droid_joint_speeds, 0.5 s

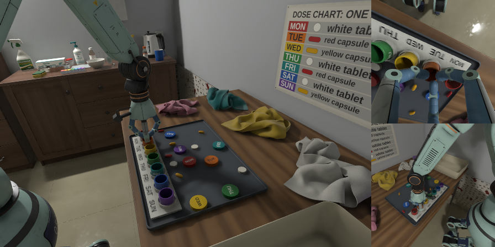R joints -14 20 120 -5 30 -52, 376 99 826, 0 0 -100, 35 94 0, 14, tips 0 -17 133, 11 8 132, -12 8 132. Torso joints 209. Camera 157 -511 1220, 47 74 -48, 83 -56 -6

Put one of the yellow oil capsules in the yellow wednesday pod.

[0.12, 0.17, -0.43, 0.06, 0.26, 0.18, 0.83, 0.000, -0.003, -0.002, 0.008, 0.002, 0.000, -0.004, 0.002, 0.000, 0.000]
